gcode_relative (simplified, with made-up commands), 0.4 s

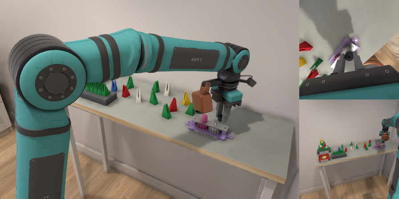R 738 -65 78, 0 -1 -100, -32 -95 0, 25. Camera 84 -456 587, 54 66 -52, 77 -63 -1

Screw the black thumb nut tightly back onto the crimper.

G91 G1 X-2.0 Y6.4 Z-5.3 A0.2 B0.3 C1.6 S12.9
